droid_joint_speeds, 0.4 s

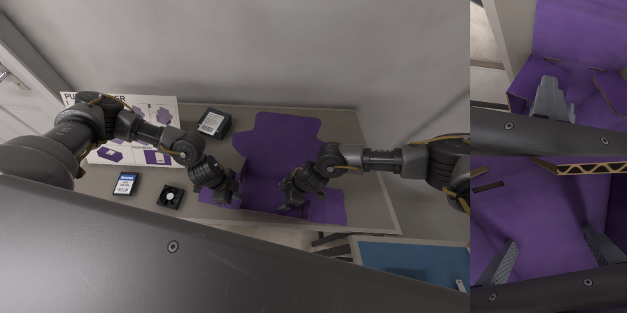R joints 68 22 -116 99 -45 -20 65, 400 -101 817, -2 24 -97, -100 -7 0, 90. L joints 60 31 -107 116 -37 -32 68, 343 62 864, 5 -47 -88, 100 8 2, 0. Torso joints 870. Base. Camera 113 16 1550, 49 12 -86, 24 -97 0

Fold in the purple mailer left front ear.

[0.00, 0.00, 0.00, 0.00, 0.00, 0.00, 0.00, 0.18, -0.09, -0.25, -0.04, -0.15, 0.04, -0.10, 0.06, 1.00, 0.000, 0.000, 0.000, 0.000]
